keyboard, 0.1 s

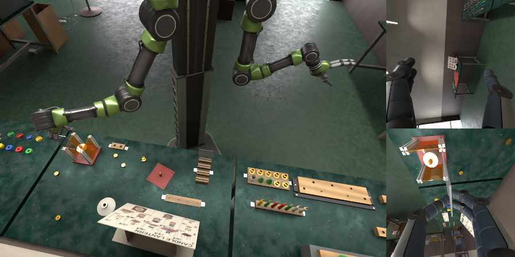R -662 862 554, -38 92 -3, -12 -8 -99, 0, tips 0 -8 144, 12 6 146, -12 6 146. L 801 664 847, 98 14 -13, -14 99 2, 126, tips 0 75 145, 12 -74 147, -12 -74 147. Base. Camera 1176, 2 81 58, 100 -3 0

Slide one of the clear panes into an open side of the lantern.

R> f2
